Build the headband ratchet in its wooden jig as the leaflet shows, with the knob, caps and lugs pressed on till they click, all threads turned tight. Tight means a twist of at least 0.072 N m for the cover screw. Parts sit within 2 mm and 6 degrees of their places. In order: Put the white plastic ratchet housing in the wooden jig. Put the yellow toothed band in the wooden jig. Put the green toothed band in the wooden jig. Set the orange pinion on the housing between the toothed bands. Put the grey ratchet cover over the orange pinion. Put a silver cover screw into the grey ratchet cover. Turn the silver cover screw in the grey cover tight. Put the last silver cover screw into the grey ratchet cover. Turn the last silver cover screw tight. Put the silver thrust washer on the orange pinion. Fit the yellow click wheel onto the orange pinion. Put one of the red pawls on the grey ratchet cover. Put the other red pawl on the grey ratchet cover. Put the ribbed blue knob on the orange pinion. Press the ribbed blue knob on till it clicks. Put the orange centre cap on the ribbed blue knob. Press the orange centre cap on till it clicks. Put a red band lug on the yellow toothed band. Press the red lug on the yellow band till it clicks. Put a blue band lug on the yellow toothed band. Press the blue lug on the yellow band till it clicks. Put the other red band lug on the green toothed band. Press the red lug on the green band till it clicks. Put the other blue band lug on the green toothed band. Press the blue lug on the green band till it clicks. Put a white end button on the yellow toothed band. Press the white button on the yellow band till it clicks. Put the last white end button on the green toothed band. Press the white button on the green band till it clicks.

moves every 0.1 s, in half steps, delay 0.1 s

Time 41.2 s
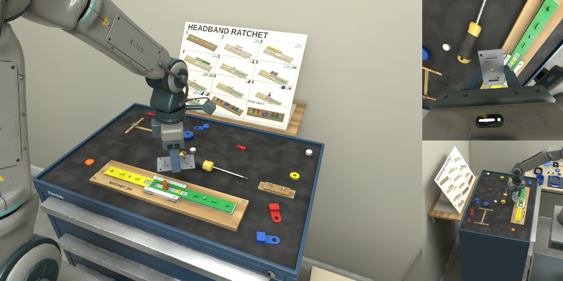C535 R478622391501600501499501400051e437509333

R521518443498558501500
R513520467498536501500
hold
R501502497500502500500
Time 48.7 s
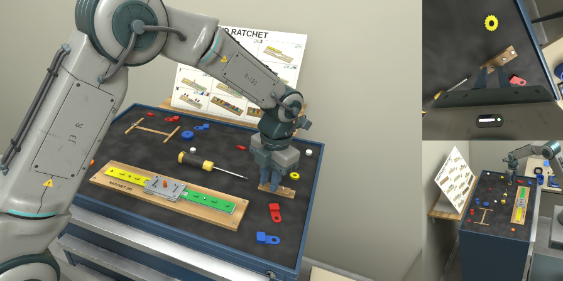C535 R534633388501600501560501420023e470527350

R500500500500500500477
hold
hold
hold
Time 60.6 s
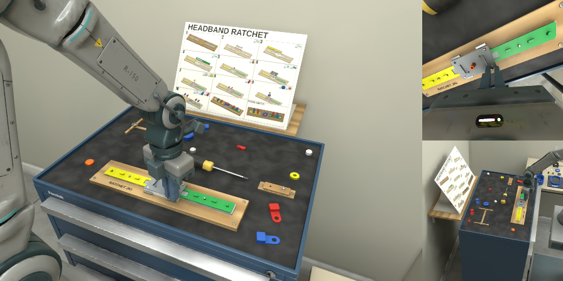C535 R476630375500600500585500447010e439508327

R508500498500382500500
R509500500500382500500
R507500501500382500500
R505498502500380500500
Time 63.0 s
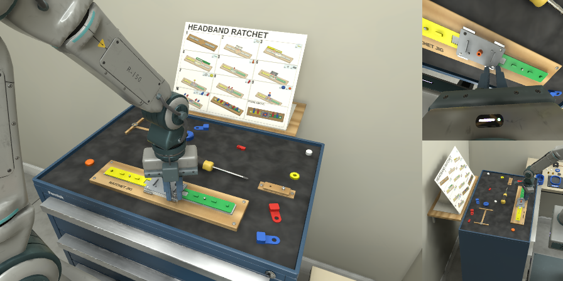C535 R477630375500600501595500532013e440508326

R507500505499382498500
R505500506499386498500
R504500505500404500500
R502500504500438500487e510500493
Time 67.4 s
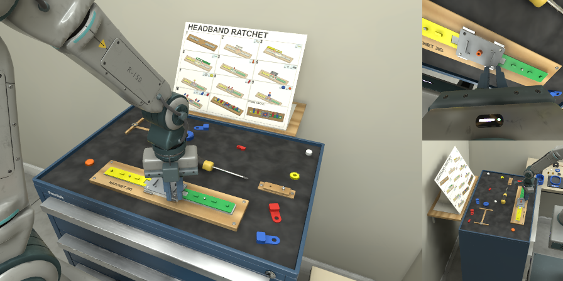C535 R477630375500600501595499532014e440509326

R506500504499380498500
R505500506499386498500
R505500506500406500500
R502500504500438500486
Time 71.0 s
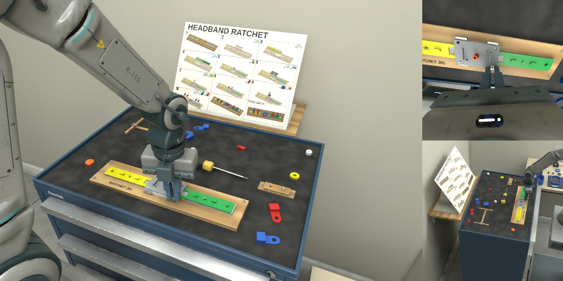C535 R476630375501600501593500463007e439508326

R496502502500562500510
R502502499500488500506
R505502497500418500500
R506500499500386500500
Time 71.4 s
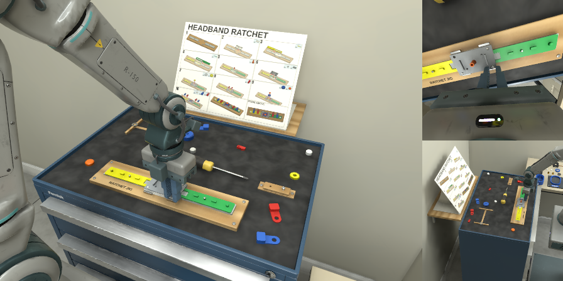C535 R476630375501600501590500456013e439508327

R506498499500380500500
R507498501500380500500
R508500503500382500500
R506500504499382498500
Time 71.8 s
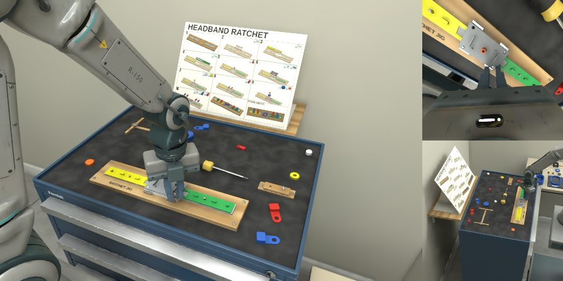C535 R478630375500600501590499543013e440509326

R504500505499384498500
R504500505500404500500
R503500505500438500487
R500500500500512500500
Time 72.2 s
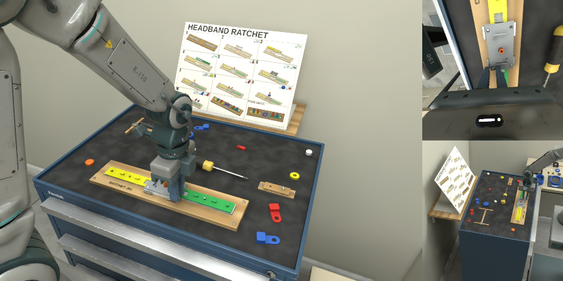C535 R479630376500600501536499593010e442509327

R497500495500582500500
R495500494500614500500
R493500495500620500500
R494500496500620500500
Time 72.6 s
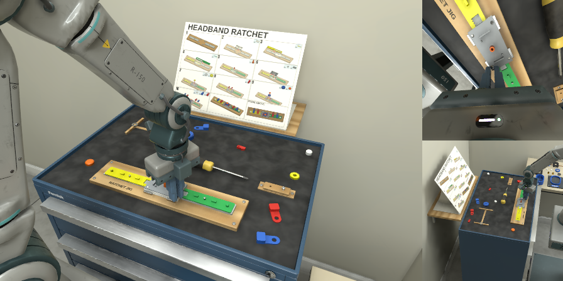C535 R478630375500600501587499549008e440509327

R495500498500620500500
R493500499500618500500
R492500502500614500500
R495500503500596500500
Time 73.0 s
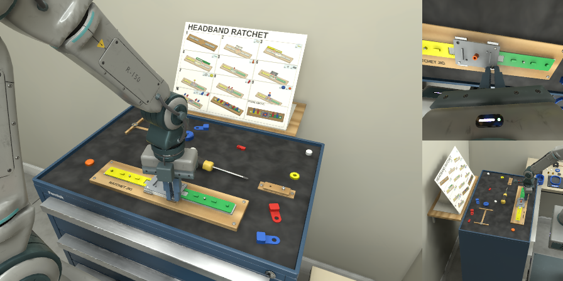C535 R476630375501600500593500463008e439508327

R496500502500570500500
R498500501500538500500
hold
hold
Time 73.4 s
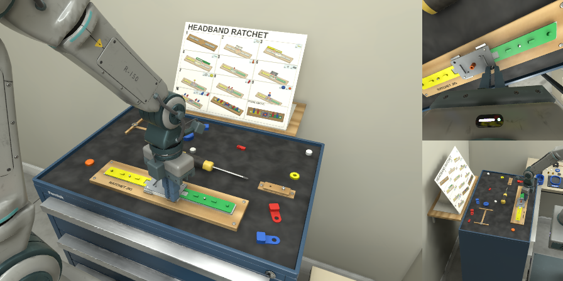C535 R476630375501600500576500435008e438508327

R504500498500450500510
R505500497500400500506
R507500497500382500500
R508500498500382500500
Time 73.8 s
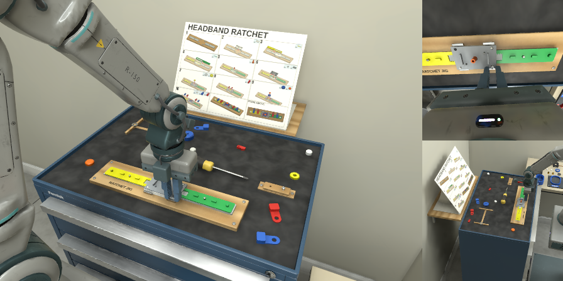C535 R476630375500600500597500477014e439508327

R507500501500382500500
R506500504500380500500
R507500505500380500500
R507500505502384499500
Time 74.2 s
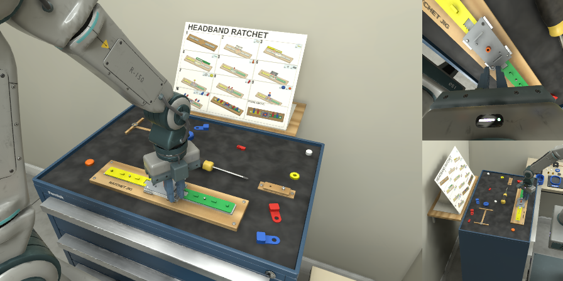C535 R478630375500600501579499562014e440509327

R504500505502404499500
R501500502499440498486
R499500498500512500500
R496500497500582500500
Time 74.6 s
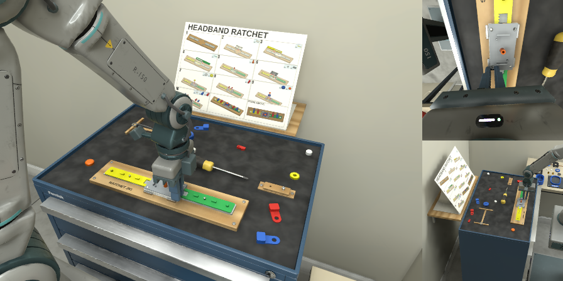C535 R479630376500600501540499592008e442509327

R496500495500614500500
R494500496500618500500
R494500496500620500500
R494500496501620502500
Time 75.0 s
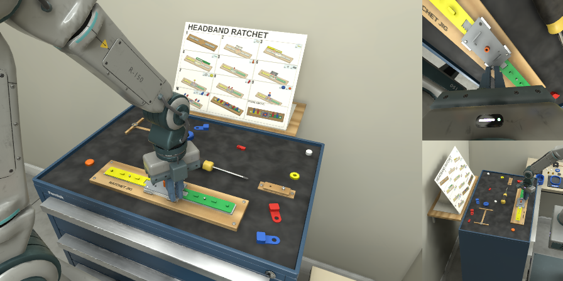C535 R477630375501600501596499528008e440509327

R493500499501620502500
R492500502500616500500
R495500503500594500500
R496500502501560502510
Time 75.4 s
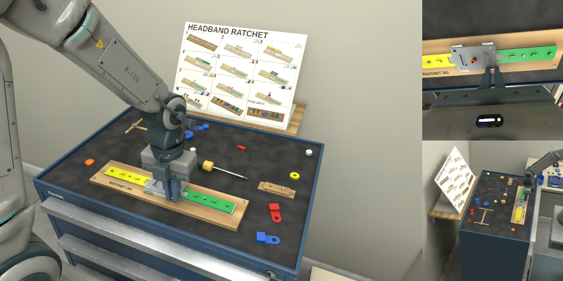C535 R476630375501600501589499455008e439508327

R502500499501488502506
R505500497500418500500
R505500497500386500500
R506500499500382500500
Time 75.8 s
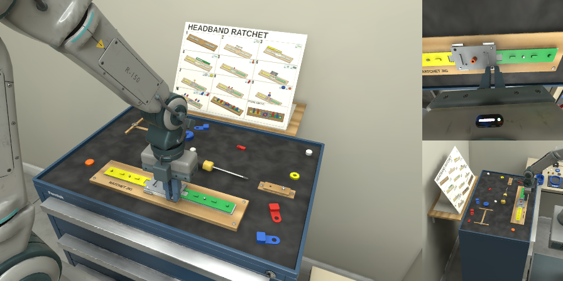C535 R477630375500600501597500477013e439508327

R507500501500382500500
R508500503499380498500
R507500505501380497500
R505498506502384499500
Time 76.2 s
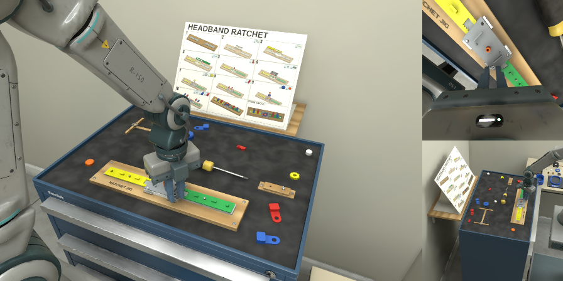C535 R478630375501600501579499562014e440509327

R504498505500404500500e513500496
R502500504500440500486
R499502498500514500500
R497502495500582500500
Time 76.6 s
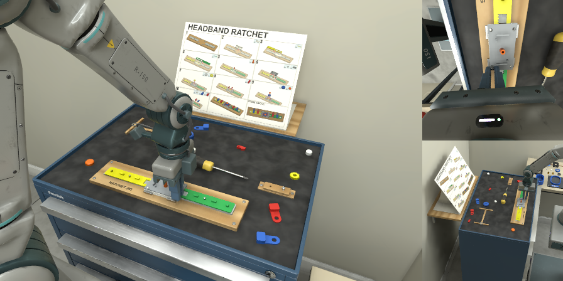C535 R479630376501600501540499591007e442509326

R495502494500614500500
R493500495500620500500
R494500496501622502500
R492500497501622502500
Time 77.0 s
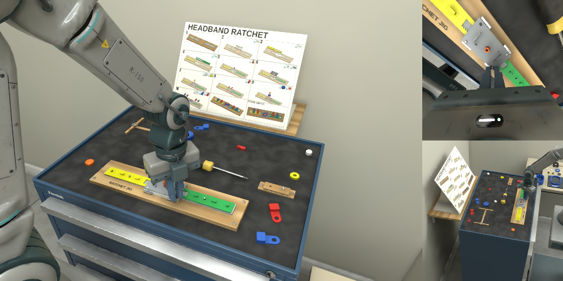C535 R477630375501600501596499528007e440508326

R493500499500620500500
R494500501500614500500
R495500503501594502500
R496500502501570502500
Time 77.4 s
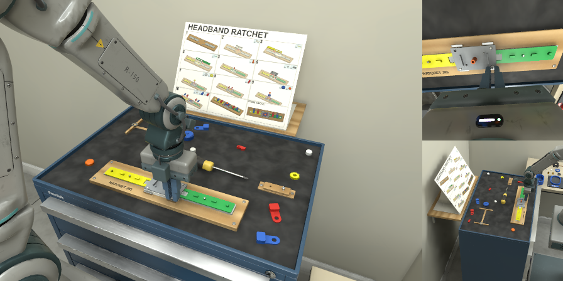C535 R476630375501600501586500449007e439508326

R498500501500538500500
R498500501500512500500
R500500500
hold
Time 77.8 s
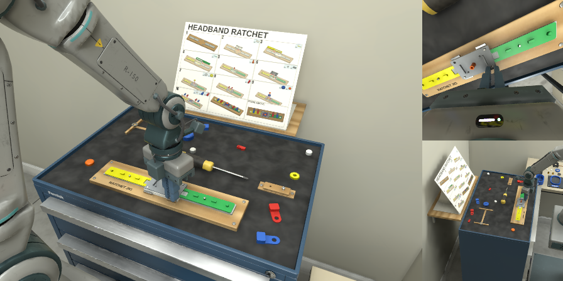C535 R476630375501600501576500435007e439508327

R500500500500492500510
R504500498500452500506
R505500497500406500500
R508500498500384500500
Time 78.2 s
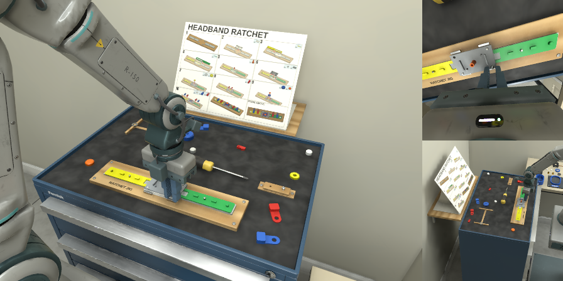C535 R476630375501600501594500466013e439508326

R508500498500380500500
R507500501500380500500
R506500504499382498500
R506500504499382498500
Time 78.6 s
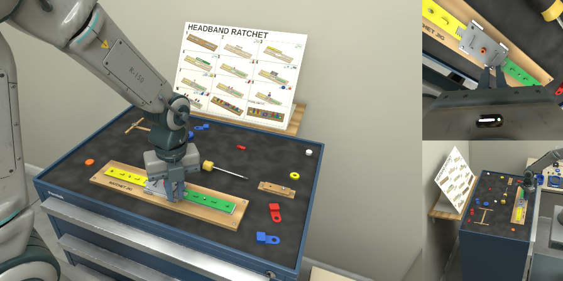C535 R478630375500600501590499543013e441508326

R504500505500384500500
R503500505500404500500
R502500504500438500487
R500500500500512500500
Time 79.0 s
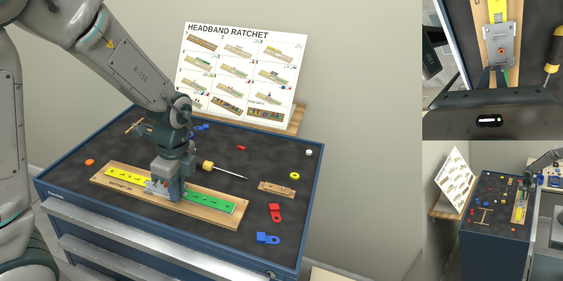C535 R479630376500600501536499593013e442509327

R498500496500582500500
R495500494500614500500
R495500494500620500500
R494500496500620500500
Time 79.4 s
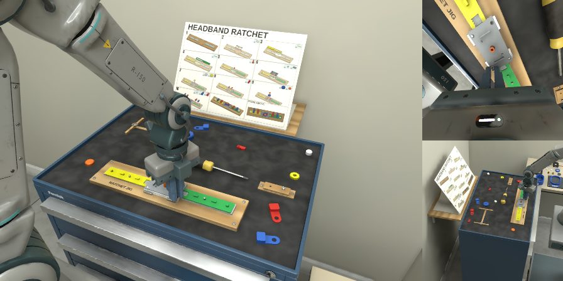C535 R478630375501600501587499549007e441508326

R493500499500620500500
R493500499500620500500
R494500501500614500500
R495500503500594500500
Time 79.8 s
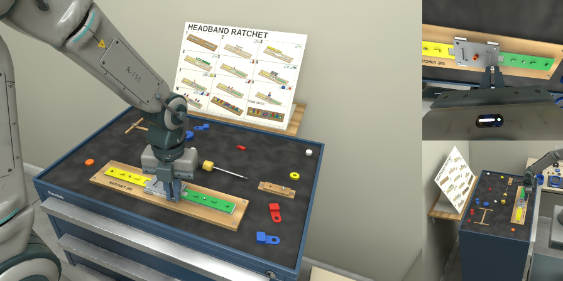C535 R476630375501600500596499473007e440508327

R496500502501562502510
R500500500500488500506
R505500497500418500500
R508500498500386500500
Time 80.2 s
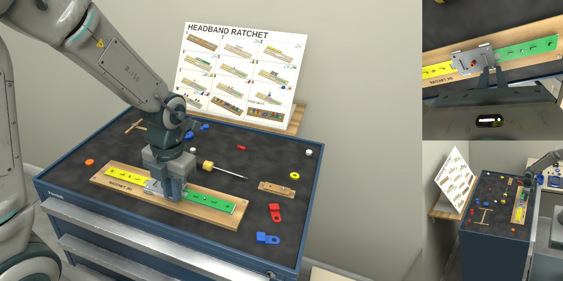C535 R476630375500600500594500466013e439508327

R507500501500382500500
R505500502500382500500
R506500504500380500500
R504500505502380499500
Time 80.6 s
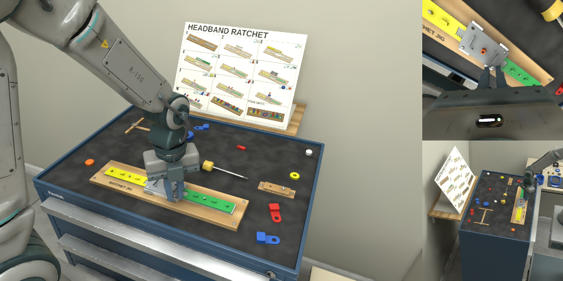C535 R477630375500600501591500542013e440508327

R503500505502386499500
R502500504499418498500
R501500502499462498487
R499500498500530500500
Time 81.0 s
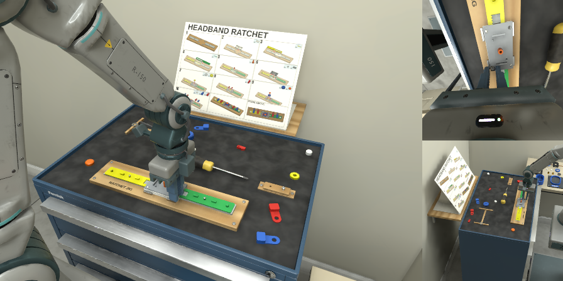C535 R478630376501600501541499591008e442509327

R498500496501590502500
R496500497501616502500
R495500498500618500500
R495500498500618500500
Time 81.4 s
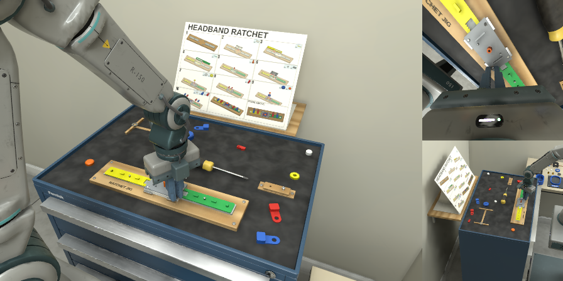C535 R478630376500600501588499548008e441509327

R495500498500618500500
R496498500500612500500
R496498502501600502500
R498500501501566502500
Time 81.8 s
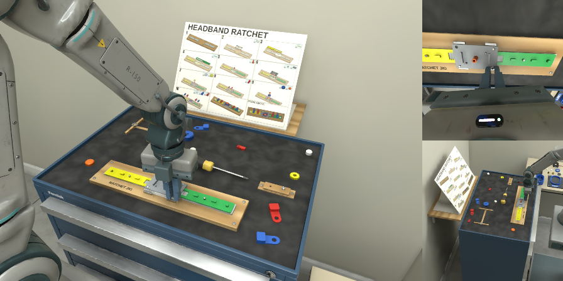C535 R476630376501600500594499466008e439508327

R500500500500532500500
R500500500500512500500
hold
hold
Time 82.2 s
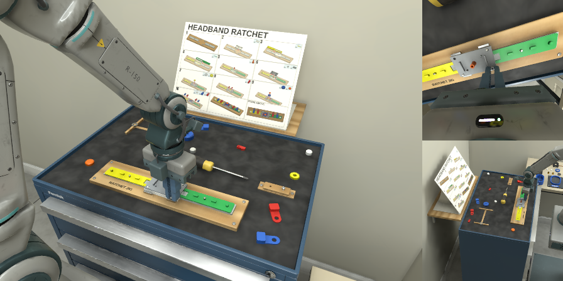C535 R476630376500600501584500445008e439508327

R500500500500500500510
R500500500500500500506
hold
hold
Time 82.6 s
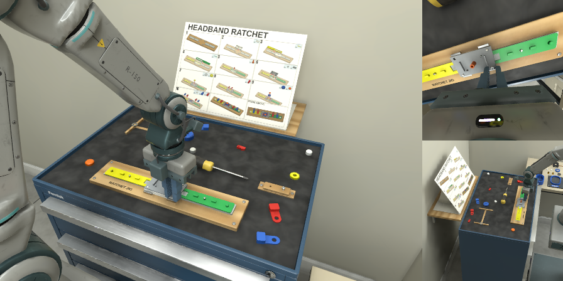C535 R476630376500600501584500445014e439508327

R507488501
R519470502
R548468508
R582484513
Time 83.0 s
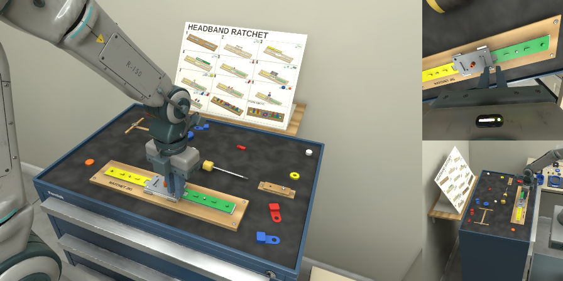C535 R479626376500600501584500445014e438508326

R609498518500500500509
R617502521e568524538
R616500519
R616500519
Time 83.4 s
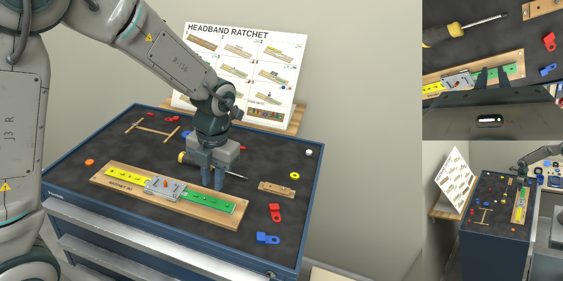C535 R502625380500600501584500445023e449512333

R616500519
R616500519
R612502519
R604504518
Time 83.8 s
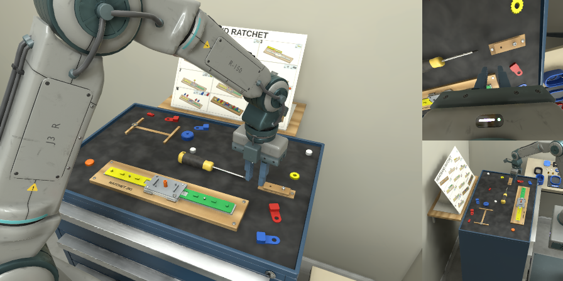C535 R530625385500600501584501445023e468522342

R583512515
R554524510
R527526505
hold
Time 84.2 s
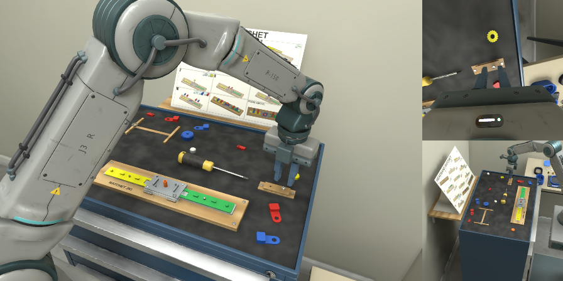C535 R543629387500600501584501445023e477529346

R501502502
hold
R500500500
R500504500
R500510500
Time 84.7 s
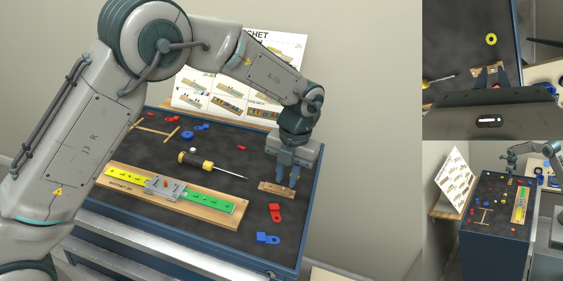C535 R544630388500600501584500445023e478530346

R500514500
R501514502
R501510502
R500506500
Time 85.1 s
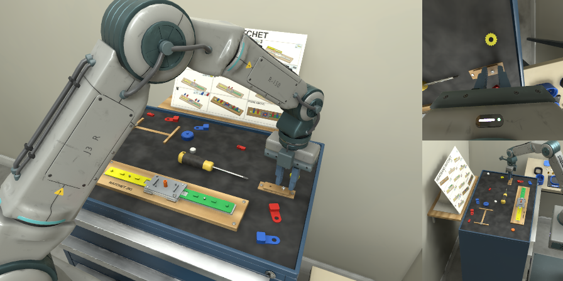C535 R544632388500600501584500445023e479531347

hold
R500502500
hold
R500500500
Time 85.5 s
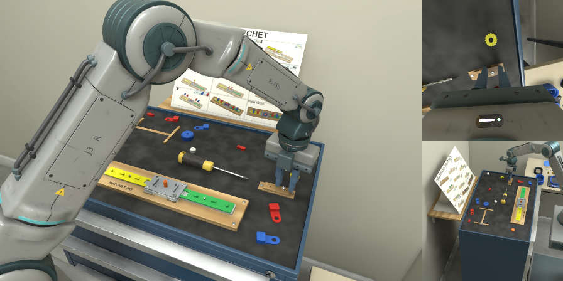C535 R544633388500600501584500445023e479531347

hold
R499500498500500500477
R500500500
hold
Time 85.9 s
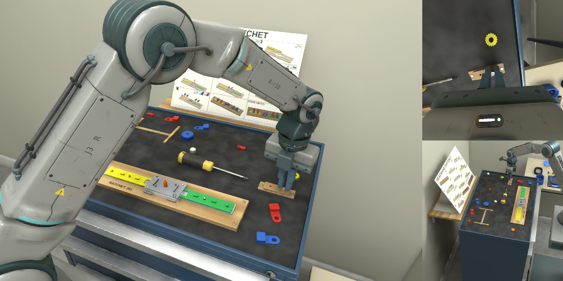C535 R544633388500600501584500445008e479531347

R500500500
R500496500
R500486500
R494472501500496500500
R483456502500486500500
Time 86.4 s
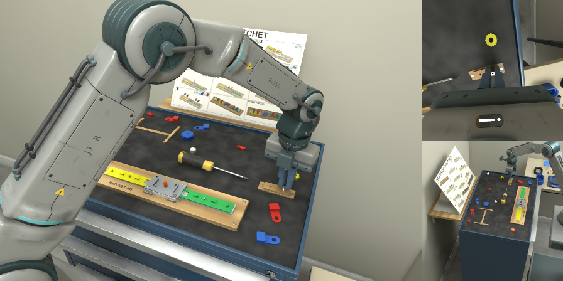C535 R544632388500600501584500445008e479531347

R454454502500468500500
R416468505500446500500
R391484509500430500500
R383494510498424501500
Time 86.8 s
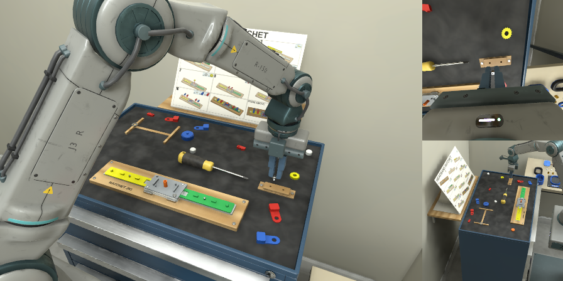C535 R531623389501600501596500473008e468521341

R382498508498424501500
R380500509500424500500
R380500509500424500500
R381500511500424500500
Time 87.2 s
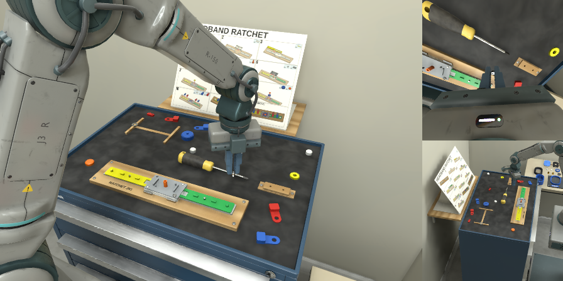C535 R505623391501600501595499531008e455514335

R381500511500424500500
R380500509500424500500
R382500508498426501500
R389500509498430501500
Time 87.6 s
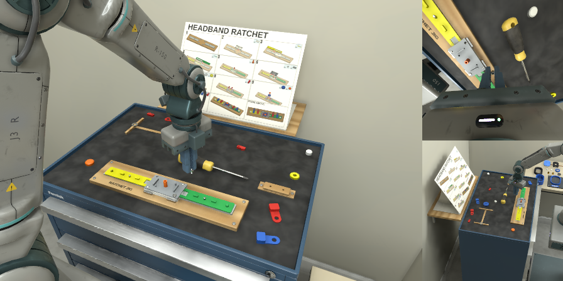C535 R482623392501600501568498573008e447511331

R410506508501440502500
R440518505501456502500
R469522504501474502500
hold
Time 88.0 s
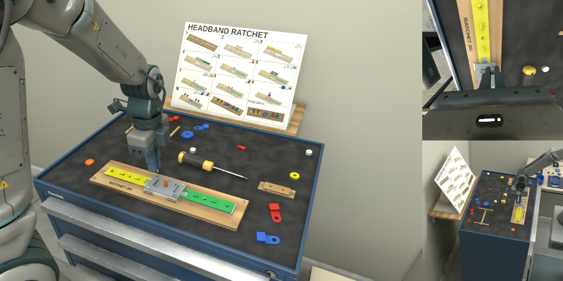C535 R461626394501600501527499596008e442510331

hold
hold
R506504499
R510506497
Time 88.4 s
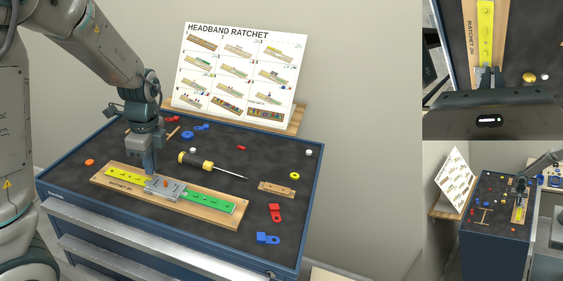C535 R461627394500600502525498597008e442510331

R508506498
R504504498
R500506500
R500508500
